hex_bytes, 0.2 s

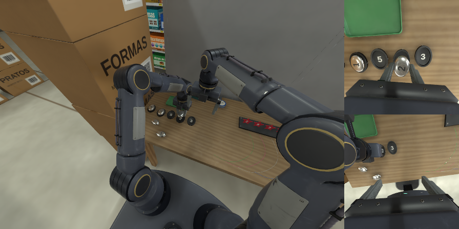R 137 396 375, 0 100 0, 91 0 -42, 110. L 62 596 513, 0 100 0, 86 0 -51, 43. Camera 1501, 0 77 64, 100 0 0

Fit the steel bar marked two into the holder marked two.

8008008008008008000007FF7FF8C0800800800AFF
